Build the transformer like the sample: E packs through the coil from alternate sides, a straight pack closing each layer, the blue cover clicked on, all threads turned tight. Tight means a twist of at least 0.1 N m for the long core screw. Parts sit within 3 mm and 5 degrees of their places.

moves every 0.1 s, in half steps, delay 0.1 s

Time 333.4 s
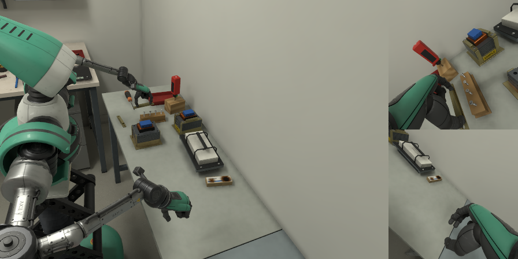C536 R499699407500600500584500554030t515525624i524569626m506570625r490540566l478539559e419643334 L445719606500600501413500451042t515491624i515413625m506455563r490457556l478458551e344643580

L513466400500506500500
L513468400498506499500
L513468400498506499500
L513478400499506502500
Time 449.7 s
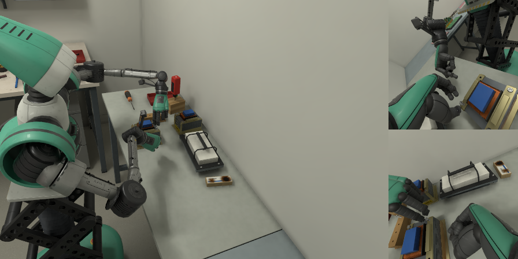C536 R465721534479560577594534500000t522544580i517548625m506544575r490540566l478539559e460688413 L469713559500600500499500600019t515470625i524436625m506436626r490460566l479461559e390661581

L498524499t500496499i500501500m500502499r500500499l500500499
L500530500t500498500i499500500m500501500r499500500l501500500
L500530500t500498500i500501500r500500499l500500499
L501524498t500499500r500500499
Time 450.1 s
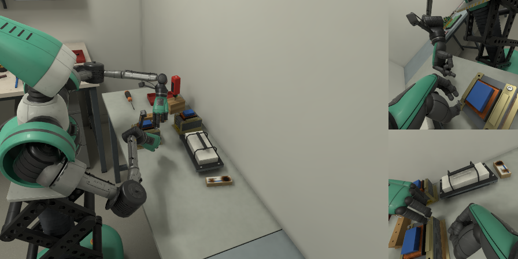C536 R465721534479560577594534500000t522544580i517548625m506544575r490540566l478539559e460688413 L469718559500600500499500600015t515467624i523436625m506438625r490460566l479461559e390663580

L501518498t500501500i500502500m500501500r500500501l500500501
Lr500500501
L500502500i500501500
hold
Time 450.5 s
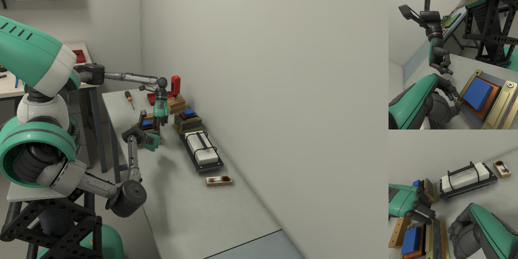C536 R465721534479560577594534500000t522544580i517548625m506544575r490540566l478539559e460688413 L469721559500600500499500600015t515468624i524438625m506438625r490460566l479461560e391664580

hold
hold
Lt500499500i500501500m500501500r500500499l500500499
Lr500500498l500500498
Lr500500498
Lt500499500r500500498
Lt500499500i500501500
Lm500501500l501500499
hold
Lt500499500i500502500
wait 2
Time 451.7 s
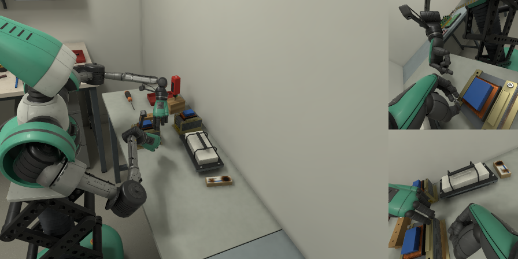C536 R465721534479560577594534500000t522544580i517548625m506544575r490540566l478539559e460688413 L469721559500600500499500600011t515466624i524439626m506440625r490460563l479461557e391664580

L504502500
L506502501
L505502504t500499500m500501500
L499498506t500500501i500501500r500500502l500500502
L496498505
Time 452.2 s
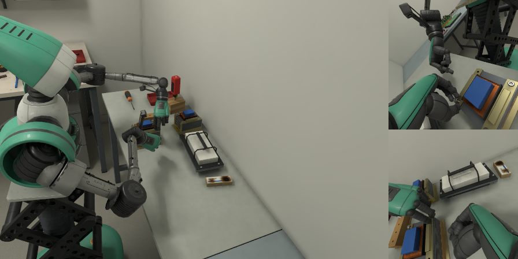C536 R465721534479560577594534500000t522544580i517548625m506544575r490540566l478539559e460688413 L470722560500600500499500600009t515465624i524440626m506441625r490460563l479461557e391664580

L493498501r500500502
L492500498l500500501
L491500496t500500499
L492500494
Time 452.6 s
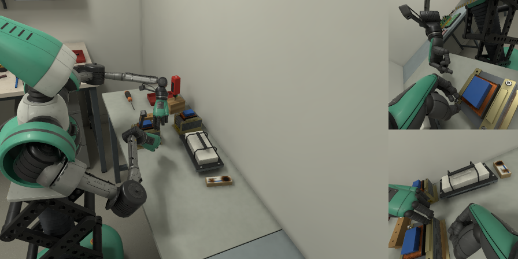C536 R465721534479560577594534500000t522544580i517548625m506544575r490540566l478539559e460688413 L469722560500600500499500600009t515465625i523442625m506440625r490460566l479461559e390664580

L494500493500500500500
L497500492i501497501
L502500492i501495501
L505500494
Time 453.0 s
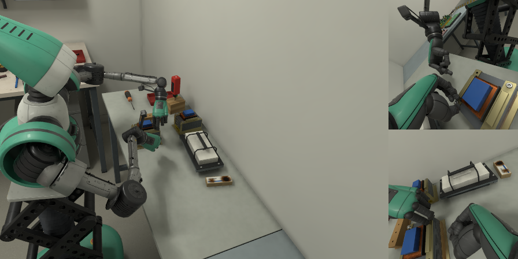C536 R465721534479560577594534500000t522544580i517548625m506544575r490540566l478539559e460688413 L468721559500600500499500600007t515465624i523445624m506441625r490460566l479461560e390664580

L506500496i502493502
L506500501
L504500506i501495501
L500500509i500501500
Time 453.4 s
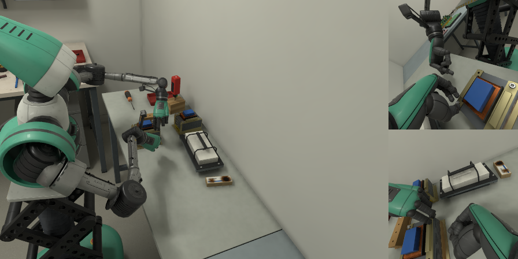C536 R465721534479560577594534500000t522544580i517548625m506544575r490540566l478539559e460688413 L470722558500600500499500600011t515465624i525438626m506441625r490460566l479461560e391664580

L497500505i499503499
L494500499
hold
L496498498
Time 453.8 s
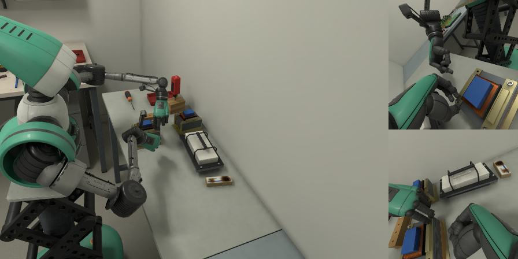C536 R465721534479560577594534500000t522544580i517548625m506544575r490540566l478539559e460688413 L469722559500600500499500600009t515465624i523441625m506441625r490460566l479461560e391664580

hold
hold
L498484499t500504500i500496500m500496500e498488504
L498468499t500505500i500494500m500495500
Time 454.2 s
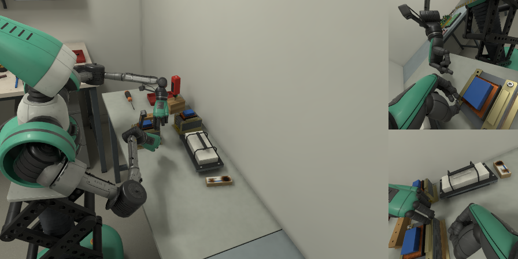C536 R465721534479560577594534500000t522544580i517548625m506544575r490540566l478539559e460688413 L469721559500600500499500600009t515465624i523441625m506441625r490460566l479461560e390663580

L498458499
L498462499
L500476500i500500501
hold
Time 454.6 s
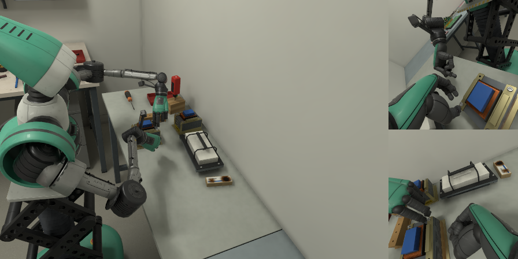C536 R465721534479560577594534500000t522544580i517548625m506544575r490540566l478539559e460688413 L469714559500600500499500600019t515470624i523436625m506436625r490460566l479461560e390661581

Li500501500
hold
L501498503500498500500t500501500
L501486512500492500500t500499500
L502476529500484500500
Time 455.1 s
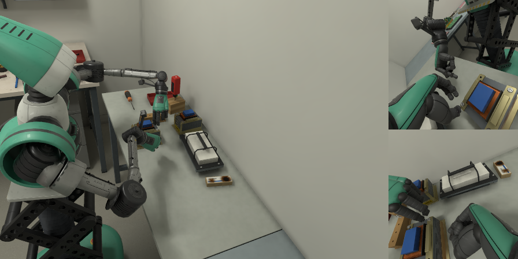C536 R465721534479560577594534500000t522544580i517548625m506544575r490540566l478539559e460688413 L469713560500600500498500600019t515471624i523437625m506436625r490460566l479461560e389661581

L505482562500468500500m500501500
R499498502 L507494591500450500500
R492498512 L509502605500442500500
R486494522 L508506607500442500500
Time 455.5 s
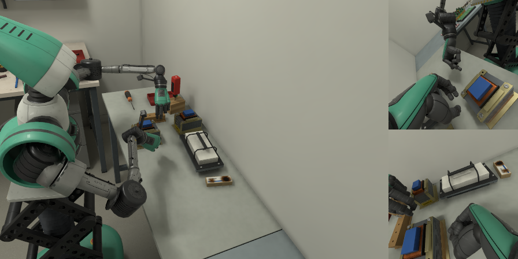C536 R465721535479560577594534500000t522544580i517548625m506544575r490540566l478539559e460688414 L470710574500600500470500596017t515469624i523436625m506437625r490460566l479461560e385659583

R477492536 L508506607500442500500
R473490545 L508506607500440500500e490492502
R472494547 L508506607503440499500e498492504
R474496543 L509504605503444499500e504494500
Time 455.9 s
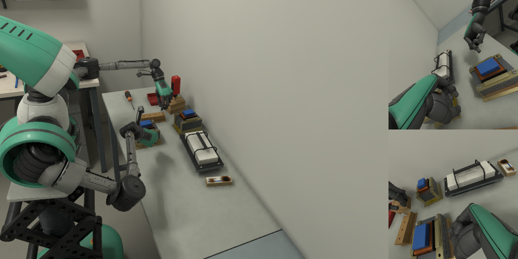C536 R460719543479560577594534500000t522544580i517548625m506544575r490540566l478539559e457688423 L472711597500600499433500574017t515469624i523436625m506437625r490460566l479461560e384658583

R479502537 L507504585501454498500
R485504528 L506502560501466498500
R492504514 L504502530502482501500
L502500510502494501500
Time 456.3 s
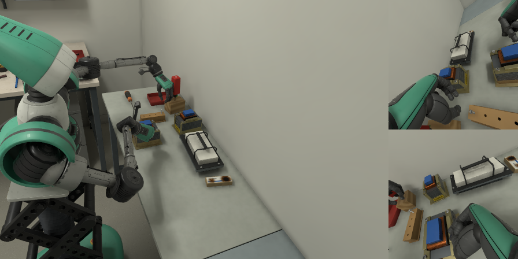C536 R456720550479560577594534500000t522544580i517548625m506544575r490540566l478539559e455688429 L473712614500600499414500550017t515469624i523436625m506437625r490460566l479461560e386657583

R501500498
hold
R500500500
R500502500
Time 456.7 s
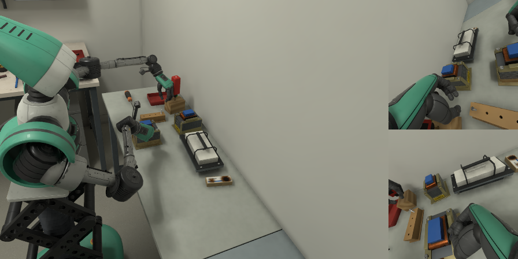C536 R456720550479560577594534500000t522544580i517548625m506544575r490540566l478539559e455688429 L474712614500600500413500549017t515469624i523436625m506437625r490460566l479461560e386657583

R500504500
R500504500
R500504500
R498504499
